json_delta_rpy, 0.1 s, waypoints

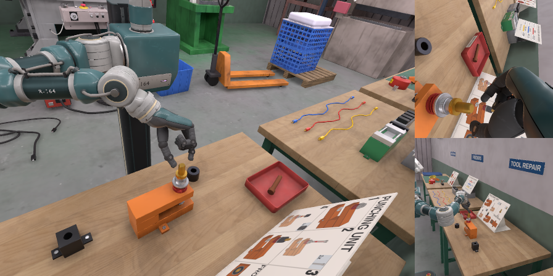R 495 -88 206, 57 0 -82, -2 100 -1, 20, tips 15 22 125, 15 71 125, 7 44 74, -10 40 65, -22 39 59. Base. Camera 832 -311 593, -60 52 -61, 57 81 14

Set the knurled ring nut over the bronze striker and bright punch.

{"arm": {"position": {"x": 0.0, "y": 0.0, "z": 16.0}, "rotation": {"roll": -0.1, "pitch": 0.1, "yaw": 0.0}, "grip": 0.20, "thumb": {"thumb_x": 0.2, "thumb_y": -0.1, "thumb_z": -1.0}, "index": {"index_x": -0.2, "index_y": 0.1, "index_z": 0.9}, "middle": {"middle_x": 0.0, "middle_y": 0.1, "middle_z": 0.2}, "ring": {"ring_x": 0.0, "ring_y": 0.0, "ring_z": 0.8}, "little": {"little_x": 0.2, "little_y": 0.0, "little_z": 0.1}}}
